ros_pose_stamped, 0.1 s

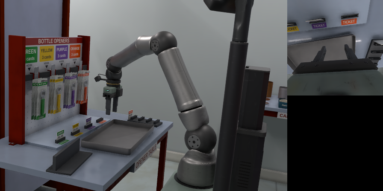R 513 -244 874, 0 0 -100, -2 -100 0, 62. Base. Camera -155 1239 1279, 32 -93 -19, -94 -34 7
pose: {position: {x: 0.5130, y: -0.2439, z: 0.8739}, orientation: {x: -1.000, y: 0.009, z: -0.002, w: 0.002}}
gripper: {position: 0.0619}
base: {forward: 0.0000, left: 0.0000, turn_left: 0.000}

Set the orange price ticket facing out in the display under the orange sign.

pose: {position: {x: 0.5069, y: -0.3082, z: 0.8728}, orientation: {x: -1.000, y: 0.014, z: 0.001, w: -0.001}}
